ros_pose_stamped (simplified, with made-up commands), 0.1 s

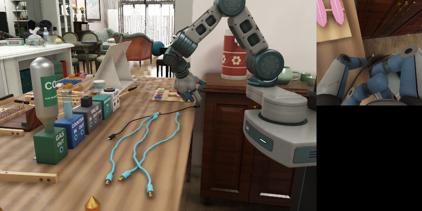R 276 -339 37, -45 -32 -83, -35 92 -17, 21, tips 0 -20 157, 21 0 125, 0 20 157, 23 0 99. Base. Camera 616 820 380, -14 -95 -29, -99 15 0
pose: {position: {x: 0.2757, y: -0.3388, z: 0.0369}, orientation: {x: 0.148, y: -0.946, z: 0.130, w: 0.258}}
gripper: {position: 0.0205}
thumb: {thumb_x: 0.0000, thumb_y: -0.0198, thumb_z: 0.1573}
index: {index_x: 0.0210, index_y: 0.0000, index_z: 0.1245}
middle: {middle_x: 0.0000, middle_y: 0.0197, middle_z: 0.1573}
ring: {ring_x: 0.0234, ring_y: 0.0000, ring_z: 0.0985}
base: {forward: 0.0000, left: 0.0000, turn_left: 0.000}

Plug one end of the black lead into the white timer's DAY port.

pose: {position: {x: 0.2700, y: -0.3412, z: 0.0331}, orientation: {x: 0.134, y: -0.929, z: 0.178, w: 0.297}}
gripper: {position: 0.0206}
index: {index_x: 0.0212, index_y: 0.0000, index_z: 0.1248}
middle: {middle_x: 0.0000, middle_y: 0.0199, middle_z: 0.1573}
ring: {ring_x: 0.0237, ring_y: 0.0000, ring_z: 0.0979}
